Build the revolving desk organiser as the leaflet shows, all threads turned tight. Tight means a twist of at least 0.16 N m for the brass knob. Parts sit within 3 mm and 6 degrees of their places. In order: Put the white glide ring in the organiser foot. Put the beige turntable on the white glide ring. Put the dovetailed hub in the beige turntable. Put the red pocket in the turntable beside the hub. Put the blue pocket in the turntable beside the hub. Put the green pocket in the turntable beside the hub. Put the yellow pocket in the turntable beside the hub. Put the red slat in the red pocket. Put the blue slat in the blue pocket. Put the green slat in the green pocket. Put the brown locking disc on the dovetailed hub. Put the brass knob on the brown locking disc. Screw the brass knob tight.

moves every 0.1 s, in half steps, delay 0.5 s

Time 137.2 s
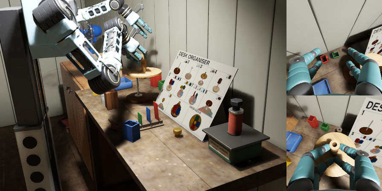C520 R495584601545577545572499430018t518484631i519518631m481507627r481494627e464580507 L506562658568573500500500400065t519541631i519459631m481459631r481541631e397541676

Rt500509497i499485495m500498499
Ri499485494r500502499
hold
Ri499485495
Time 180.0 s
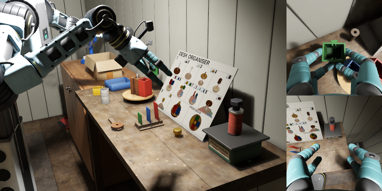C520 R511562456565573520529500404069t519458631i519543631m481542631r481458631e414553410 L502605644552585494488501401047t519531631i519467631m481492625r481509625e398543653

L464530486
L486524496498510501500
hold
L496504499
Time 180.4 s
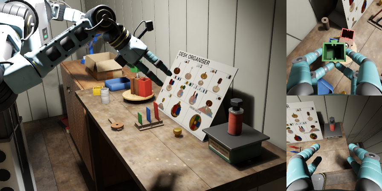C520 R511562456565573520529500404069t519458631i519543631m481542631r481458631e414552410 L481598635543585471443501418047t519531631i519467631m481492625r481509625e386524656

hold
hold
hold
hold
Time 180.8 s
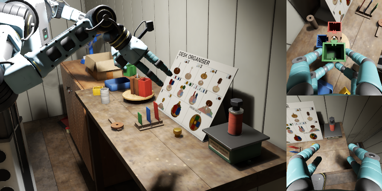C520 R511562456565573520529500404069t519458631i519543631m481542631r481458631e414552410 L477602633539585466434500425047t519531631i519467631m481492625r481509625e386524656

L500504500
L500512500502500499500
L499524498
L499536498
L499550498
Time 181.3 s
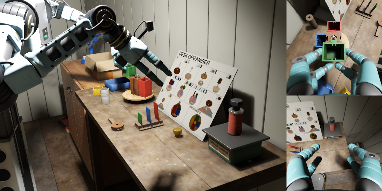C520 R511562456565573520529500404069t519458631i519543631m481542631r481458631e414552410 L477603633539585466434500425047t519531631i519467631m481492625r481509625e386524656

L499564498
L498572499
L498574499
L496564501
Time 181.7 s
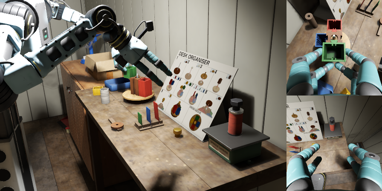C520 R511562456565573520529500404069t519458631i519543631m481542631r481458631e414552410 L477606633539586466434500425047t519531631i519467631m481492625r481509625e386526656

L498550501
L498530501
hold
hold
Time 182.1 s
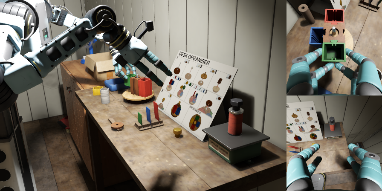C520 R511562456565573520529500404069t519458631i519543631m481542631r481458631e414552410 L477619633539585466434500425047t519531631i519467631m481492625r481509625e388535655

hold
Lt500491498i500515497
L498496499t499500500i500501500
L494476500t500502500i500498500m500498500r500502500
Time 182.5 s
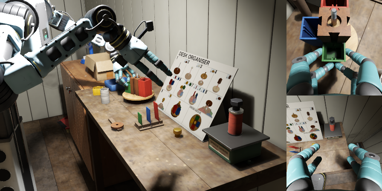C520 R511562456565573520529500404069t519458631i519543631m481542631r481458631e414552410 L477626633539585466434501425047t519531631i519467631m481492625r481509625e389540654

L486456502506506505500t500504500i500496500m500496501r500504501
L460454512518522518500t500510500i500490500m500481504r500519504
L432468523535538531500t500524500i500477500m500464506r500535506
L409490530548550540500t500520500i500480500m500462505r500538505
L400504534556556541500t500511500i500489499m500471502r500529502
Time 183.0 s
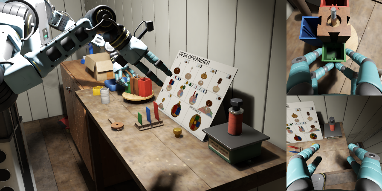C520 R511562456565573520529500404069t519458631i519543631m481542631r481458631e414552410 L477625633539586466434501425051t518533631i519465631m481491625r481509625e389539654

L396512536563558537500i500498499m500483500r500517500
L393514534567558534500
L391516533569558527500
L395516532569556521500m500498500
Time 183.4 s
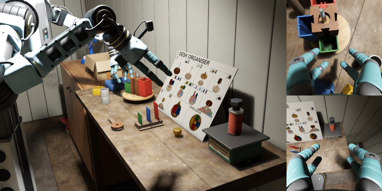C520 R511562456565573520529500404069t519458631i519543631m481542631r481458631e414552410 L469619635524593473424501435080t518548631i519452632m481470630r481530630e388533656

L404516529563550514500
L421516522552542507500
L446522514537530504500
L471528507
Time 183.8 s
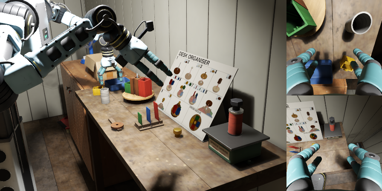C520 R511562456565573520529500404069t519458631i519543631m481542631r481458631e414552410 L450621642499600507406501466091t518554631i519446631m481448631r481552631e387529656

L488524502509506502500
hold
hold
hold
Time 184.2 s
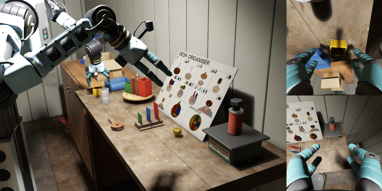C520 R511562456565573520529500404069t519458631i519543631m481542631r481458631e414552410 L435624647498591542400500495091t518554631i519446631m481447631r481553631e385527656

hold
L498518499t500488500i500512500m500511500r500489500
L498536499499500498500
L498546499t500489500i500512500m500511500r500489500
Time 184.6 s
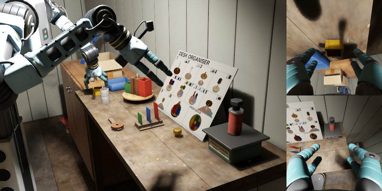C520 R511562456565573520529500404069t519458631i519543631m481542631r481458631e415552410 L432628648500588547400500500091t518554631i519446631m481446631r481553631e385530656

L498542501t500489500i500512500m500510500r500490500
L498532499t500489500i500512500m500511500r500489500
L498522499t500499500i500501500m500502500r500498500
Lt500495499i500508499m500508499r500492499
L498504499t500497500i500504500m500504500r500496500
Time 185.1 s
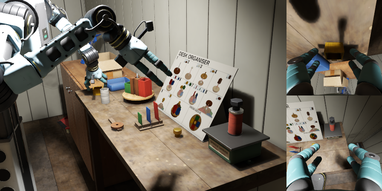C520 R511562456565573520529500404069t519458631i519543631m481542631r481458631e415552410 L432633648500588547400500500070t518543631i519456631m481456632r481544631e385535655

Lm500505500r500495500
L499496498t500497500i500505500m500506499r500494499
L503480495498502501500t500492498i500513497m500514497r500486497
L513462488500506500500t500499500i500499500m500503500r500498500
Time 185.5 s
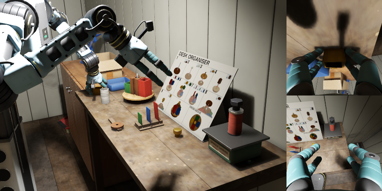C520 R511562456565573520529500404069t519458631i519543631m481542631r481458631e414552410 L432637648500588547400500500055t518536631i519464631m481463632r481537632e385538654

L534446469500518500500t500502501m500502500r500498500
L559436447500528500500t500504501i500493501
L577430431500536500500m500503500
L584428425500540500500m500504500r500496500
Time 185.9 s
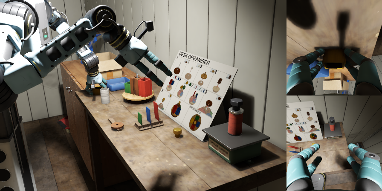C520 R511562456565573520529500404069t519458631i519543631m481542631r481458631e414552410 L432637648500588547400500500045t518531631i519470631m481466631r481533631e385538654

L587426422500542500500e535536492
L587426422500542500500m500505499
L588426423499542498500r500495499
L588426423499542498500m500505499
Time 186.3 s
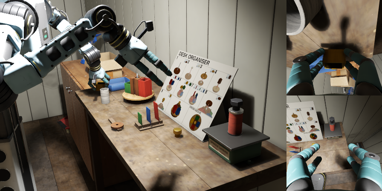C520 R511562456565573520529500404069t519458631i519543631m481542631r481458631e415552410 L442626640507588546401500514046t518531631i519469631m481466631r481534631e387538655

L586428424501542498500m500505499r500494499
L582436427501540498500m500506499
L573460436502534499500r500494499
L559486447500528500500
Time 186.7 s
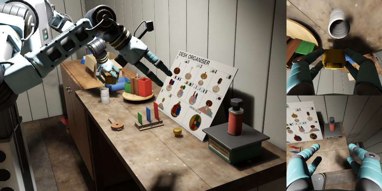C520 R511562456565573520529500404069t519458631i519543631m481542631r481458631e415552410 L458613626518589543408500539046t518531631i519468631m481467631r481534632e393545653

L538512466500520500500m500507499r500493499
L518524482
L505520494499504498500
Lm500508499r500492499
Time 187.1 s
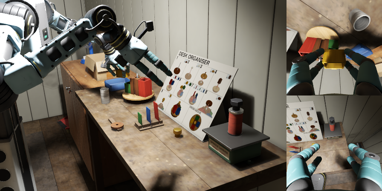C520 R511562456565573520529500404069t519458631i519543631m481542631r481458631e415552410 L471603615527588538419500558046t518531631i519468631m481467631r481533631e402551649

hold
hold
Lr500491499
Lm500509499
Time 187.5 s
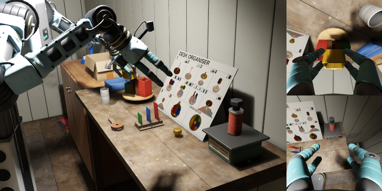C520 R511562456565573520529500404069t519458631i519543631m481542631r481458631e414553410 L478605609531588535425499567046t518531631i519468631m481467631r481533631e408556645

hold
L496500501
Lm500510499r500491498
Lr500490498
hold
L498500501
L501504502m500511499
L501512502r500490499
L501518502
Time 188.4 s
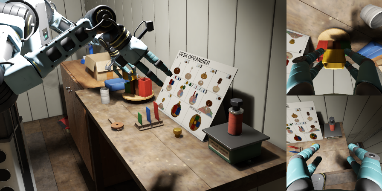C520 R511562456565573520529500404069t519458631i519543631m481542631r481458631e414553410 L478605609531588535426500567046t518531631i519468631m481467631r481533631e408556645

L500522500m500512498r500489498
L500532500500500500500
L499544502
L499556502r500488498
